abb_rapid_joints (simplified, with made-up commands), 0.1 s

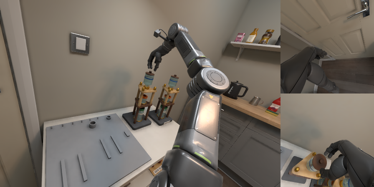R joints 25 124 2 44 107 -86 -3, 323 -742 414, -1 -2 -100, 76 -65 1, 40, tips 15 19 124, 23 75 126, 6 74 125, -10 40 65, -22 39 59. L joints 123 16 -54 78 64 -114 50, 569 79 382, 0 0 -100, -100 0 0, 96, tips 15 12 123, 21 -106 124, 4 -106 125, -13 -107 122, -28 -104 102. Torso joints 132. Base. Head -68 17. Camera 160 -90 500, 27 -89 -37, -90 -37 23
T_ROB_R: MoveAbsJ [24.8,124.4,2.2,44.1,107.3,-85.8,-3.1], v10, fine, tool0;
T_ROB_R: g_MoveTo 40.2;
T_ROB_R: Set_thumb [15.2,19.1,124.4];
T_ROB_R: Set_index [23.4,74.8,125.6];
T_ROB_R: Set_middle [5.8,73.9,125.0];
T_ROB_R: Set_ring [-9.7,40.4,64.8];
T_ROB_R: Set_little [-21.7,38.7,59.3];
T_ROB_L: MoveAbsJ [122.7,16.1,-53.6,77.6,63.8,-114.5,49.9], v10, fine, tool0;
T_ROB_L: g_MoveTo 96.0;
T_ROB_L: Set_thumb [15.1,12.0,123.1];
T_ROB_L: Set_index [21.1,-105.7,124.2];
T_ROB_L: Set_middle [4.0,-106.2,125.3];
T_ROB_L: Set_ring [-12.5,-106.9,121.5];
T_ROB_L: Set_little [-28.1,-104.4,102.2];
Set_torso [132.0];
Set_base [0.0,0.0,0.0];
Set_head [-68.1,17.0];

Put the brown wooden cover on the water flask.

T_ROB_R: MoveAbsJ [29.3,125.3,1.3,42.8,106.1,-89.4,-6.0], v200, fine, tool0;
T_ROB_R: g_MoveTo 40.4;
T_ROB_R: Set_thumb [15.0,19.3,124.5];
T_ROB_R: Set_middle [5.7,73.9,124.9];
T_ROB_R: Set_ring [-9.7,40.4,66.1];
T_ROB_R: Set_little [-21.3,38.8,58.9];
T_ROB_L: MoveAbsJ [122.8,16.1,-53.5,77.7,63.8,-114.6,50.0], v10, fine, tool0;
Set_head [-68.0,17.1];
